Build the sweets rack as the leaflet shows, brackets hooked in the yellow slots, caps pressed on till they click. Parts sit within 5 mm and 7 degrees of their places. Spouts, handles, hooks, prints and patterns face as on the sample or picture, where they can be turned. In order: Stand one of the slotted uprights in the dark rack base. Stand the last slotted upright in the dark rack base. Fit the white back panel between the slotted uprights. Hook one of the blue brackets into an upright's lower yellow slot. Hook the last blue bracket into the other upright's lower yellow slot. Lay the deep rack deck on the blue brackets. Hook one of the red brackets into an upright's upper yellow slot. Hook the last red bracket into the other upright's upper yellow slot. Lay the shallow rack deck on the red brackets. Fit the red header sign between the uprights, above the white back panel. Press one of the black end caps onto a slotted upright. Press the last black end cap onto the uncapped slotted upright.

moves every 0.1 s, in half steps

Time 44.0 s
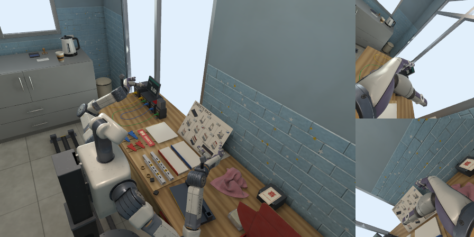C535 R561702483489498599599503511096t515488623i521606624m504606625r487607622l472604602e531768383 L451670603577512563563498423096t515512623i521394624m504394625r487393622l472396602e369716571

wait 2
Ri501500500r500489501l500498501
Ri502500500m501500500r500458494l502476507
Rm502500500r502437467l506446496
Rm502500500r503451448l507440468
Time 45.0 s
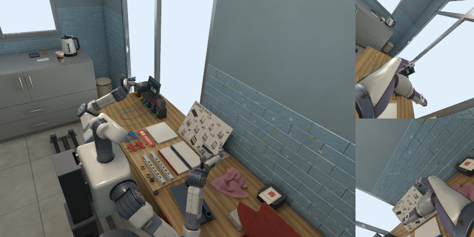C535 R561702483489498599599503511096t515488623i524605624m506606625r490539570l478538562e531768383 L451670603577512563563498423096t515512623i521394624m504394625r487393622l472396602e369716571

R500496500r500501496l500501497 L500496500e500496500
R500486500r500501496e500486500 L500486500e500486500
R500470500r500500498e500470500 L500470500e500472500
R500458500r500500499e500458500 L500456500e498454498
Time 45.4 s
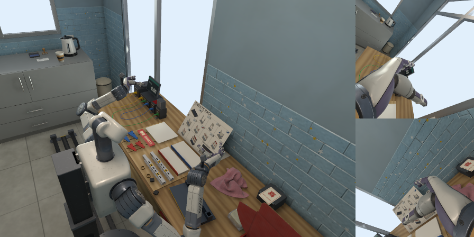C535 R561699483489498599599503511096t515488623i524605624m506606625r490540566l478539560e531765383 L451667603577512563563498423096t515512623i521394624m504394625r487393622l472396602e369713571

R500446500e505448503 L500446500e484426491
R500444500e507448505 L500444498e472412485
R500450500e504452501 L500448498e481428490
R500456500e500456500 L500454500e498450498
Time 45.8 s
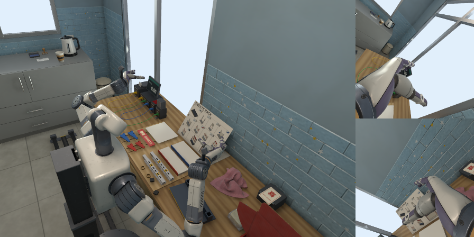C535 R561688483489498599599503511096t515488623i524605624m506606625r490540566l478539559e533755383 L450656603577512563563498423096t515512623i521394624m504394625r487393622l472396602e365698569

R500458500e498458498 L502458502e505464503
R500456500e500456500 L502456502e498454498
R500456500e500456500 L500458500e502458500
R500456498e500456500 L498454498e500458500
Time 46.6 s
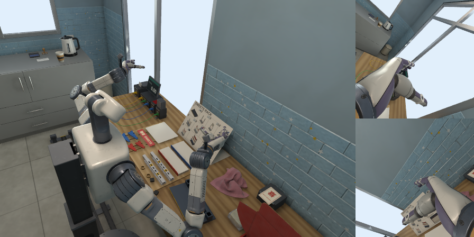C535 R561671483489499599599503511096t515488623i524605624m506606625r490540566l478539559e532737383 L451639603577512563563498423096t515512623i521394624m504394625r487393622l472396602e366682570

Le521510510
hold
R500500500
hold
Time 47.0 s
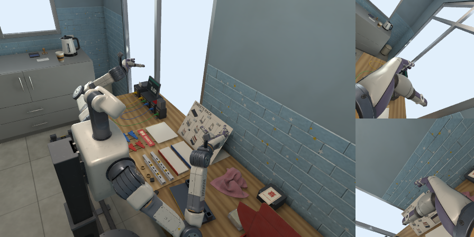C535 R561669483489498599599503511096t515488623i524605624m506606625r490540566l478539559e531735383 L451638603577513563563498423096t515512623i521394624m504394625r487393622l472396602e369683571

hold
hold
B500502500
B500508501
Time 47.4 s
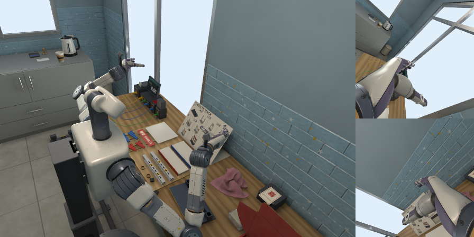C535 R560669484489498599599503511096t515488623i524605624m506606625r490540566l478539559e531735383 L451637603577512563563498423096t515512623i521394624m504394625r487393622l472396602e368683571

B500517503
B500526505
B500534506
B500542507
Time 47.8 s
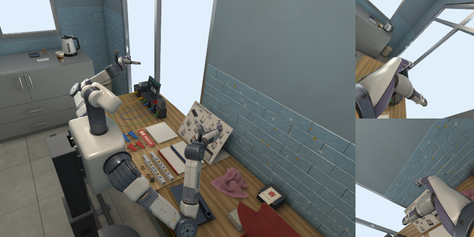C535 R553669496487498599599503513096t515488623i524605624m506606625r490540566l478539559e526735393 L441637613576512564565498424096t515512623i521394624m504394625r487393622l472396602e361683579

B501549508
B501555509
B501560510
B502564511
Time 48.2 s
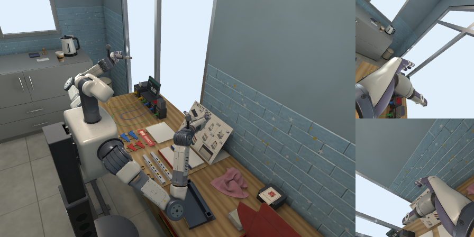C535 R538669520484498599599503516096t515488623i524605624m506606625r490540566l478539559e515735415 L423637635574512566567498425096t515512623i521394624m504394625r487393622l472396602e345683597

B503567512
B503568512
B504570512
B505571512
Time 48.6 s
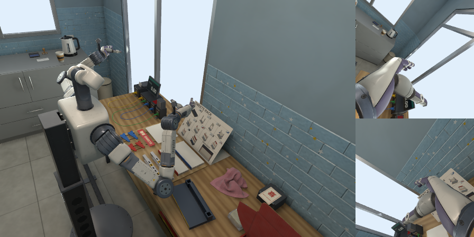C535 R520669550481498598598503519096t515488623i524605624m506606625r490540566l478539559e501735444 L401637660572512569569498428096t515512623i521394624m504394625r487393622l472396602e324683619

B505569512
B505566511
B506562511
B506557510
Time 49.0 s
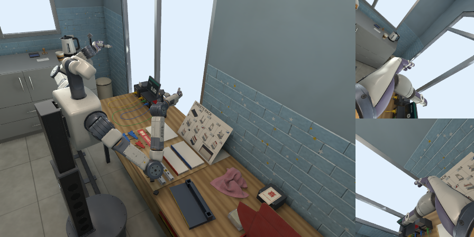C535 R502669579478499597597503522096t515488623i524605624m506606625r490540566l478539559e486735472 L379638685569512571572498430096t515512623i521394624m504394625r487393622l472396602e304683641

B505553509
B505546508
B505538507
B504531505
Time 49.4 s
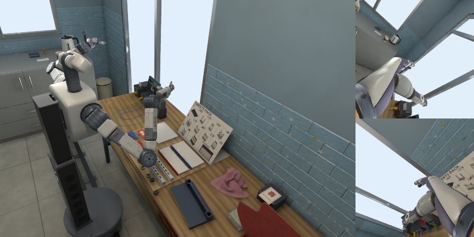C535 R490669598475499597597503525096t515488623i524605624m506606625r490540566l478539559e476735492 L365638701568513572573497432096t515512623i521394624m504394625r487393622l472396602e290683656

B503522503
B502513502
hold
hold
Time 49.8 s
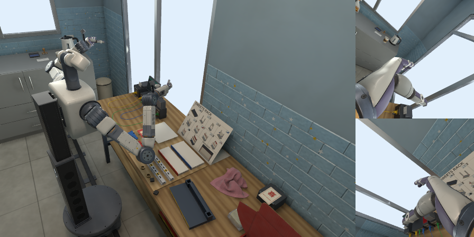C535 R487669602475499597597503525096t515488623i524605624m506606625r490540566l478539559e473735498 L362638705567513573573498432096t515512623i521394624m504394625r487393622l472396602e285683661

Rt500501500i500499500m500499500 B500500500
R505506503503492504500t500512501i500485501m500488500
R506514511506484507500i500485501
R510522516509476512500t500513501i500488500m500488500
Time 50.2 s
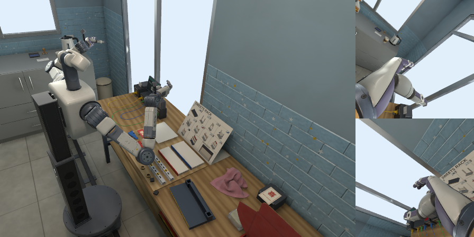C535 R488671603468495595594506532079t515499624i524591625m506595625r490540566l478539559e472735497 L362638705567513573574498432096t515512623i521394624m504394625r487393622l472396602e285683661

R515526513511470514500t500511500i500489500m500488500
R517528511514468516500t500511500i500488500m500488500
R517530513514468519500t500512500i500489500m500488500
R513530514517468521500t500510500i500495500m500495500
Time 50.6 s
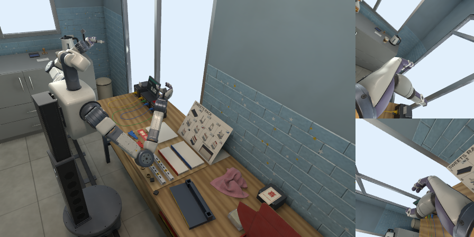C535 R491676605449482584584513553050t515513625i524577625m506580625r490540566l478539559e472735492 L362637704567512573574498432096t515512623i521394624m504394625r487393622l472396602e285683661

R514530516517470521500t500503500i500497500m500495500e487520515
R513528512517472523500t500503500m500496500e477534536
R510528510518472525500t500505499i500496499m500496499
R508530509518474525500t502524495i499488498m500489497r500500498l501500498
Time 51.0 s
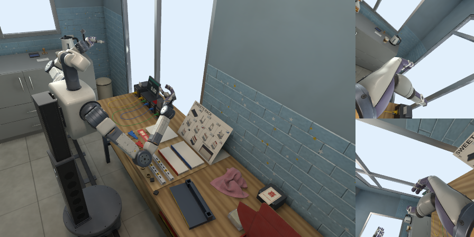C535 R493681607439463570569517570039t515520624i524573625m506575625r490540566l478539559e468740497 L362638705567512573574498432096t515512623i521394624m504394625r487393622l472396602e285683661

R506530509518476527500t500501500i500501500m500499500r500501500l501500500
R506530507516478529500t499493501m500503501
R506530507517480531500t499488502r500500501l500500501
R505528505515484534500
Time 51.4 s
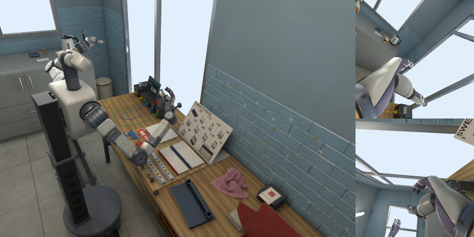C535 R494686608439443555554521582042t515519624i524576625m506576625r490540566l479539559e461748507 L362638705567512573574498432096t515512623i521394624m504394625r487393622l472396602e285683661

R505528503513486534500
R502528502512488536500
R500530502512490538500
R500530500510492539500
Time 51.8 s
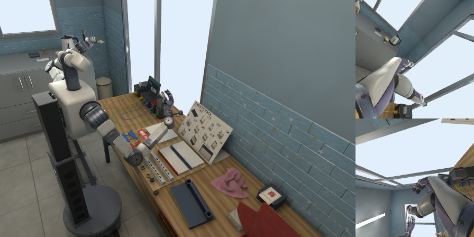C535 R495692608453424545541526587043t515518624i524576625m506576625r490540566l479539559e452753511 L362638705567512573574498432096t515512623i521394624m504394625r487393622l472396602e285683661

R502528498506496538500
R499528494502498540500
R496526493500500541500
R496528493498502541500
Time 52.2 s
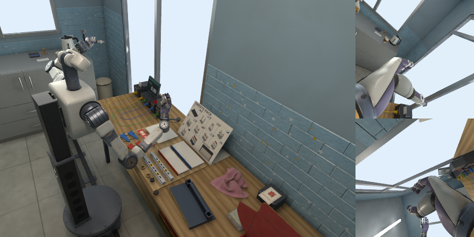C535 R496697607475413543532534588043t515518624i524576625m506576625r490540566l479539559e444757510 L362638705567512573574498432096t515512623i521394624m504394625r487393622l472396602e285683661

R498528492496504540500
R498528490494504540500
R496526489492506539500
R495526487489508537500
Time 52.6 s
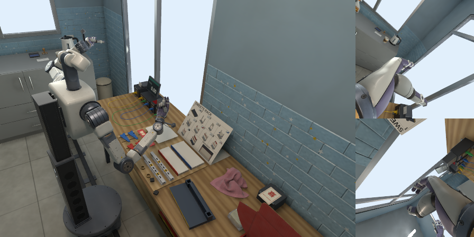C535 R496702605501412547524546586043t515518624i524576625m506576625r490540566l479539559e439759502 L362638705567512573574498432096t515512623i521394624m504394625r487393622l472396602e285683661

R495526485487508537500
R495526485485508536500
R494524483483506536500
R496524480483508534500
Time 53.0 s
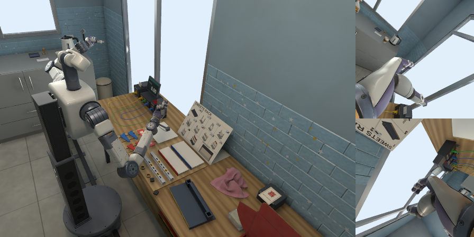C535 R496707602525421555515560579043t515518624i524576625m506576625r490540566l479539559e450751484 L362638705567512573574498432096t515512623i521394624m504394625r487393622l472396602e285683661

R497524478480508533500e602388423
R497526478476508534500e585394445
R497526478474508532500e569402459
R497528476474508530500e555412470
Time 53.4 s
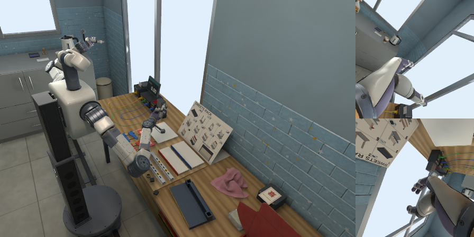C535 R496713598545438564504573568043t515518624i524576625m506576625r490540566l479539559e467730471 L362638705567512573574498432096t515512623i521394624m504394625r487393622l472396602e285683661

R497526474474508530500e542422477
R496524472474506530500
R494524473471506529500
R494524473469504527500
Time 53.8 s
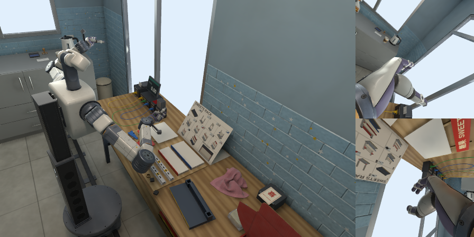C535 R495720593559462571491585553043t515518624i524576625m506576625r490540566l479539559e474715466 L362638705567512573574498432096t515512623i521394624m504394625r487393622l472396602e286684662

R494524471469504527500
R493526469469504527500
R493526469469504527500
R495526466468502525500
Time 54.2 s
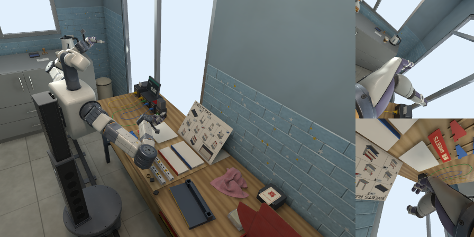C535 R494726586565489575476591534043t515518624i524576625m506576625r490540566l479539559e478705464 L362638705567512573574498432096t515512623i521394624m504394625r487393622l472396602e286684662

R495524466468502525500
R495526464467502525500
R495526464467500525500
R494528462466500524500
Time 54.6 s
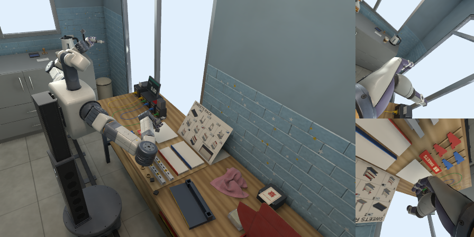C535 R493732579565518574460591513043t515518624i524576625m506576625r490540566l479539559e479698463 L362638705567512573574498432096t515512623i521394624m504394625r487393622l472396602e286684662

R494528460466500524500
R494526460466500524500
R494528460466498524500
R493528458466498524500
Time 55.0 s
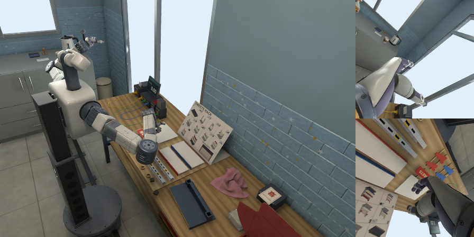C535 R491739571559544567446584492043t515518624i524576625m506576625r490540566l479539559e479695463 L362638705567512573574498432096t515512623i521394624m504394625r487393622l472396602e286684662

R493528457466498524500
R492530455466498524500
R492530455468498523500
R492530453468498523500
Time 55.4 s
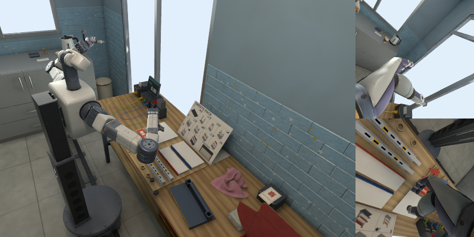C535 R489745561549567555434570473043t515518624i524576625m506576625r490540566l479539559e480694463 L362638705567512573574498432096t515512623i521394624m504394625r487393622l472396602e286684662

R492532451466498524500
R491532449466496524500
R493534446466496524500
R492534444468498525500
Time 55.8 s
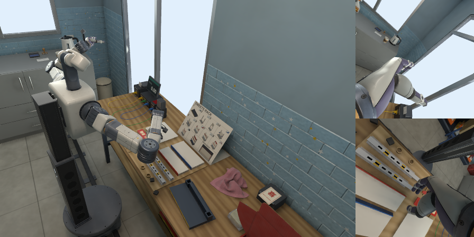C535 R487753550535585539425550458043t515518624i524576625m506576625r490540566l479539559e481695465 L362638705567512573574498432096t515512623i521394624m504394625r487393622l472396602e286684662

R490536443468498525500
R488536441468498525500
R489538437468498525500
R488538435469498527500
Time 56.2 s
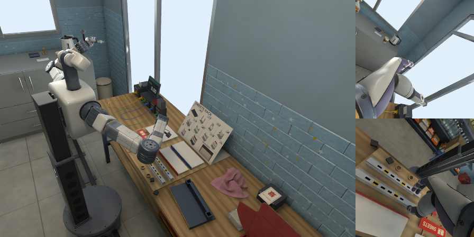C535 R484761536518596520418526448043t515518624i524576625m506576625r490540566l479539559e481697465 L362638705567512573574498432096t515512623i521394624m504394625r487393622l472396602e286684662

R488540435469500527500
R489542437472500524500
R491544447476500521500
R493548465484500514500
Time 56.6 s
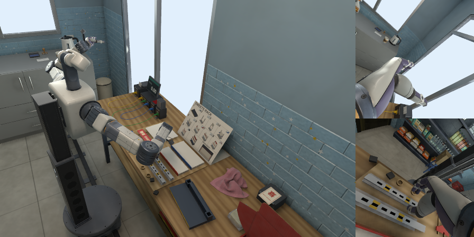C535 R481769524501600502416502446043t515518624i524576625m506576625r490540566l479539559e480699465 L362638705567512573574498432096t515512623i521394624m504394625r487393622l472396602e286684662

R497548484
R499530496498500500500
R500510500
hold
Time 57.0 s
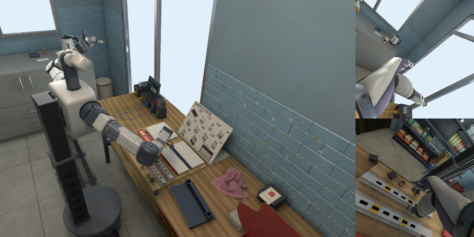C535 R481775523500600500416500446043t515518624i524576625m506576625r490540566l479539559e480702467 L362638705567513573574498432096t515512623i521394624m504394625r487393622l472396602e286684662

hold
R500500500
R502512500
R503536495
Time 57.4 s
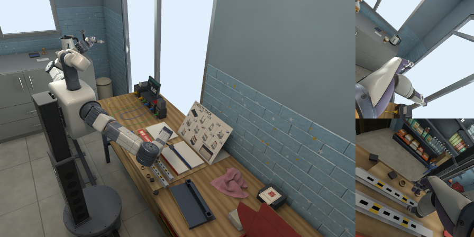C535 R481776523500600500416500446043t515518624i524576625m506576625r490540566l479539559e480702467 L362638705567512573574498432096t515512623i521394624m504394625r487393622l472396602e286684662

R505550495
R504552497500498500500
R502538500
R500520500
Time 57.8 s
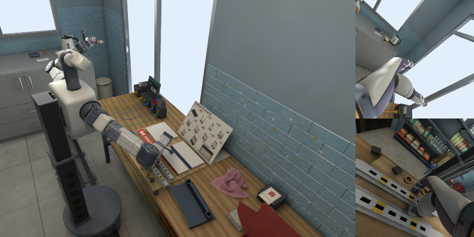C535 R482785522500600500417500445043t515518624i524576625m506576625r490540566l479539559e480706468 L362638705567513573574498432096t515512623i521394624m504394625r487393622l472396602e286684662

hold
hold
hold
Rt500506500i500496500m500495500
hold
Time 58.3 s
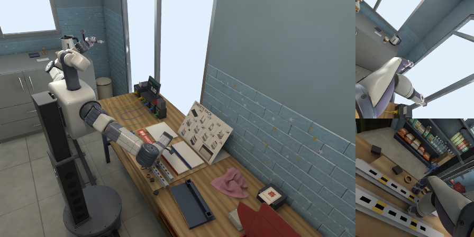C535 R482785522500600500417500445039t515519625i524574625m506573625r490540566l479539559e480706469 L362638705567512573574498432096t515512623i521394624m504394625r487393622l472396602e286684662

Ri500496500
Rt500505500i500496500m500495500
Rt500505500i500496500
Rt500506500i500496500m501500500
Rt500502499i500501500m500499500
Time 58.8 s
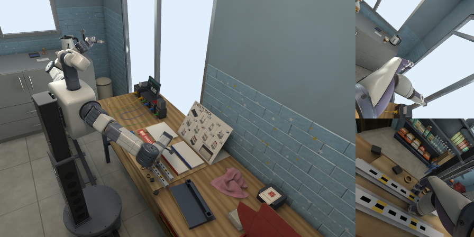C535 R482785522501600500417501445033t515521625i524569625m506570625r490540566l479539559e480706468 L362638705567512573574498432096t515512623i521394624m504394625r487393622l472396602e286684662

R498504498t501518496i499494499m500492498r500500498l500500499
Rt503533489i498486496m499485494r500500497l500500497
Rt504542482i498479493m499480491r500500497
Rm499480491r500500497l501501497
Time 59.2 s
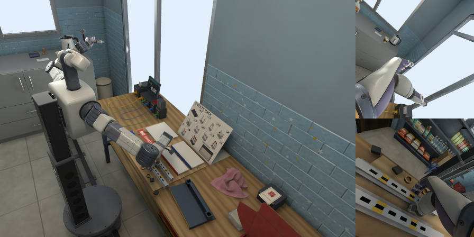C535 R482785522501600500417501445029t515524624i524569625m506569625r490540563l479539557e480706468 L362638705567512573574498432096t515512623i521394624m504394625r487393622l472396602e286684662

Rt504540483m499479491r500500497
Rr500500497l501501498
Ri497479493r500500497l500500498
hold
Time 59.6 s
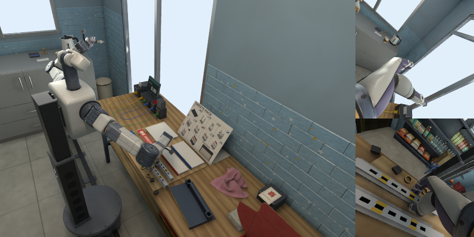C535 R481785522500600500417500445029t515524624i524568625m506569625r491540560l479540554e480706468 L362638705567512573574498432096t515512623i521394624m504394625r487393622l472396602e286684662

Rr500501497l500500498
R500488500
R500464500
R505432495500500498500r499501499l500501499
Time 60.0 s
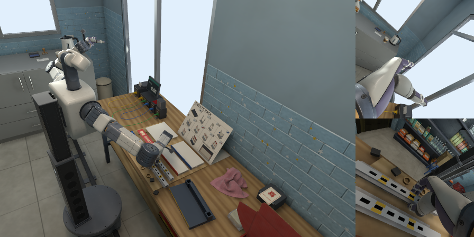C535 R482781522500600500417500445029t515524624i524568625m506568625r491541557l479540552e480705468 L362638705567513573574498432096t515512623i521394624m504394625r487393622l472396602e286684662

R513408485498498492500
R528408468499494484500
R548426447497490474500m499480492r500501499l500501499
R561450430495488466500
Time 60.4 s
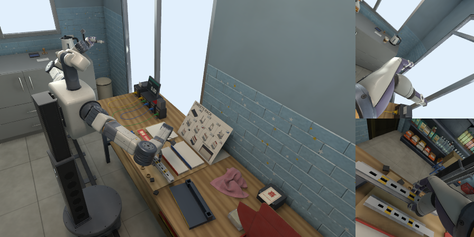C535 R489765514514599499420510441029t515524624i524568625m506568625r490542556l478542551e478695460 L362638705567512573574498432096t515512623i521394624m504394625r487393622l472396602e286684662

R566464425494486462500
R566468425494484462500
R564470427492484463500
R563470429490484461500
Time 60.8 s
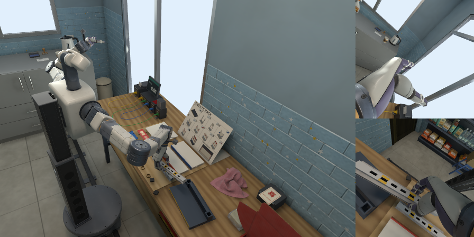C535 R503758499539592498432527432029t515524624i524568625m505568625r490542556l478542551e472685450 L362638705567512573574498432096t515512623i521394624m504394625r487393622l472396602e286684662

R559472432490484463500
R559474432490484463500
R559474432488484464500
R558476435488482464500e468470472
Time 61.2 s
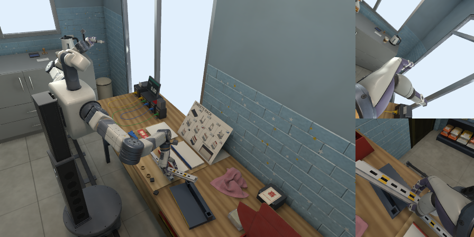C535 R516753485561579497449537422029t515524624i524568625m505568625r490542556l478542551e465677443 L362638705567512573574498432096t515512623i521394624m504394625r487393622l472396602e286684662

R556476437486482464500
R557476439486482464500
R553478440487482466500
R553480440487480466500
